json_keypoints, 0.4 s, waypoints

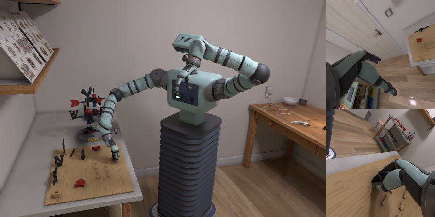R 490 -185 21, 0 0 -100, 21 98 0, 12, tips 12 25 105, 18 49 106, 3 51 105. L 422 201 501, 0 0 -100, -100 0 0, 81, tips 13 10 103, 18 -89 104, 3 -90 105. Base. Camera 1334 797 807, -75 -57 -34, -62 78 4
{"right": {"points": [490.1, -185.3, 140.7, 487.0, -201.1, 20.7, 493.6, -169.8, 20.6], "thumb": [12.4, 25.3, 105.0], "index": [17.7, 49.4, 105.6], "middle": [3.3, 50.5, 105.1]}, "left": {"points": [422.0, 200.7, 621.2, 371.2, 200.5, 501.4, 471.8, 200.6, 501.0], "thumb": [12.7, 10.3, 103.3], "index": [17.8, -89.0, 104.3], "middle": [3.4, -89.5, 105.2]}, "base": [0.0, 0.0, 0.000]}

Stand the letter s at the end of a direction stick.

{"right": {"points": [490.1, -185.7, 152.9, 488.3, -195.4, 32.9, 492.5, -175.8, 32.9], "thumb": [14.4, 44.3, 98.4], "index": [16.9, 38.3, 101.8], "middle": [3.3, 45.8, 102.9]}, "left": {"points": [422.1, 200.4, 621.2, 371.6, 200.2, 501.3, 472.2, 200.3, 501.1]}}
